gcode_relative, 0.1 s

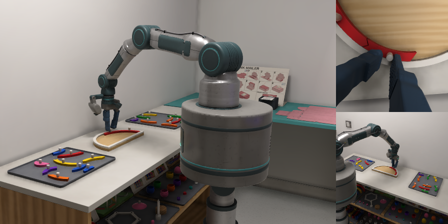R 585 -436 802, 0 1 -100, 68 74 0, 18. Base. Camera 69 1396 1332, 11 -97 -23, -99 -12 2

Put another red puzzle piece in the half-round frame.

G91 G1 X1.9 Y8.7 Z10.9
